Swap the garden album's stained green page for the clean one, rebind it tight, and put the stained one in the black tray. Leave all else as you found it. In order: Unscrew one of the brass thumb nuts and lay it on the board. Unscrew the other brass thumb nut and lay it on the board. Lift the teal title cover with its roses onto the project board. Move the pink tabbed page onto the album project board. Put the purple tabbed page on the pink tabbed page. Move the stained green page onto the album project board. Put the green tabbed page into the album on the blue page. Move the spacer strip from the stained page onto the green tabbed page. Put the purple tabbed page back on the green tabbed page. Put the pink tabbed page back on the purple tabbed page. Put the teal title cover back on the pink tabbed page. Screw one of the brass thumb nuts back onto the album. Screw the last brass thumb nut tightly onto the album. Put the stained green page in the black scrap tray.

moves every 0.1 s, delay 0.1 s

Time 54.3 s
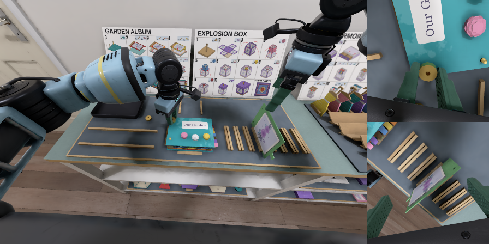C551 R567559321500600500555500584110e621523270 L491595329500600500467500406024e419548300 E503551

L500500500500442500500
L500500500500442500500e500502500
L500500500500442500500
L500500501500442500500
L500499501500441500500e501502500
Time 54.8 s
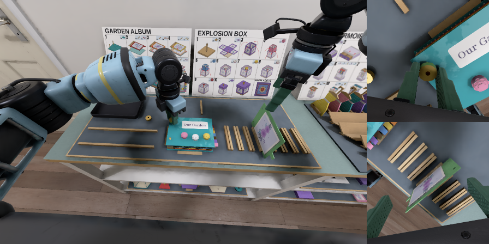C551 R567559321500600500555500584110e621522270 L491594329500600500569500428024e419549300 E503551

L500499501500441500500
L500499500501442500500
L500499501501442500500
L500499501500442500500e501502500
L500499501500441500500
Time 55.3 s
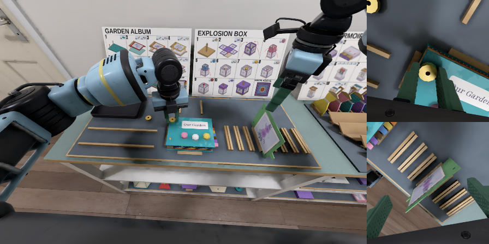C551 R567559321500600500555500584110e621522270 L491594329500600500596500530024e420551299 E503551

L500499501500441500500
L500499501501442500500e502502500
L500499501501442501500
L500499501500446500500
L500499501500466500500
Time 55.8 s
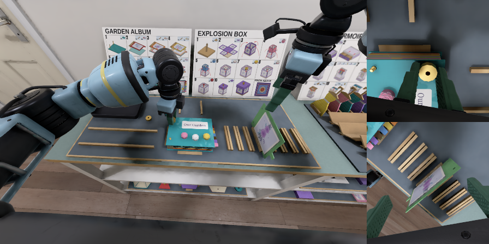C551 R567559321500600500555500584110e621523270 L491595329500600500527500596024e421553299 E503551

L500499500500488500510
L500500500501498500508
hold
hold
L499500500499504500500
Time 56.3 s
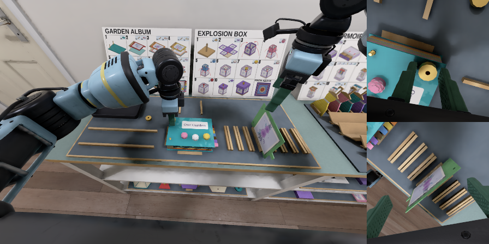C551 R567559321500600500555500584110e621523270 L491594329500600501497499600032e421555299 E503551

L500500500499524500500
L500500501500544500500e498493501
L500500500500553500500
L500499500500555500500
L500500500500555500500
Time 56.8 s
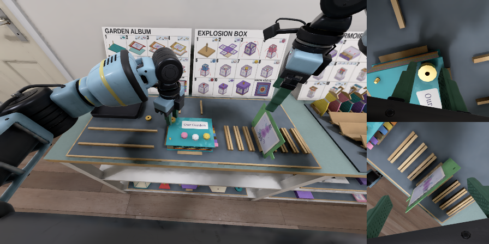C551 R567559321500600500555500584110e621522270 L491594329500600500559500581032e420553299 E503551

L500500500500555500500e498494500
L500500500500555500500
L500500500499555500500
L500500500499555500500
L501500500500551500486e499494501
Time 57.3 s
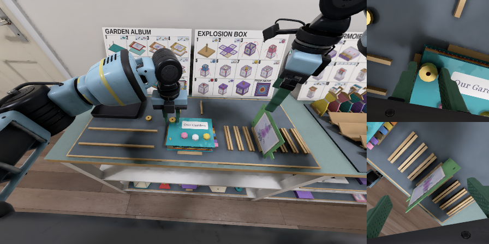C551 R567559321500600500555500584110e621523270 L491595329500600500599500490032e420551299 E503551

L500500500500532500500
L500500500500511500500
L500499500500502500500
L500499500500496500500
L500499500500476500500
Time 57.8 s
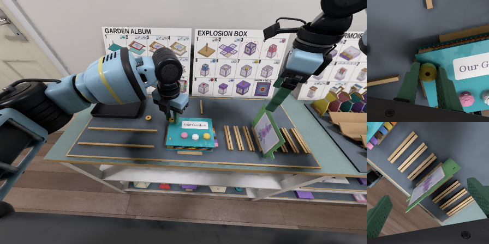C551 R567559321500600500555500584110e621522270 L491594329500600500588500453024e420549299 E503551

L499499500500456500500
L500499500500447500500
L500499500500445500500e501501500
L500499500500445500500
L500499500500445500500
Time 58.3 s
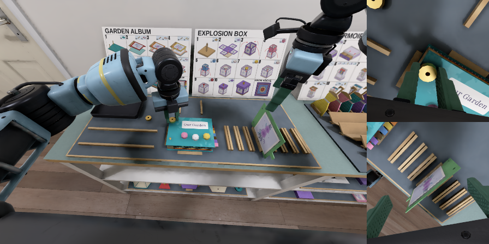C551 R567559321500600500555500584110e621522270 L491594329500600500593500537024e420551299 E503551

L500499500501445500500
L500499500501445500500e501503500
L500499500500445500500
L500499500500449500500
L500497500500468500500
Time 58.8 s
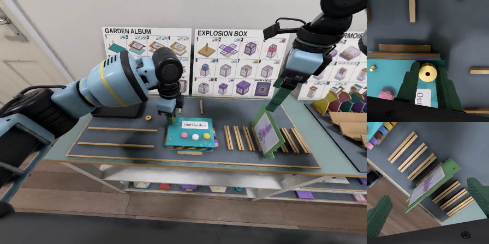C551 R567559321500600500555500584110e621522270 L491594329500600500516500599024e421553299 E503551

L500496500
hold
L500499500500500500500
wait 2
L500494500
L499489501500502500500e500491501
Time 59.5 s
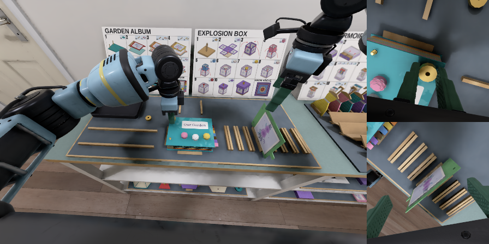C551 R567559321500600500555500584110e621522270 L491593329500600500497500600024e421554299 E503551

L495489504500511500500e498490501
L490493507500523500500e493490500
L485498511500535500500e485478499
L481499514500544500500e483474498
L478503515500547500500e485487497
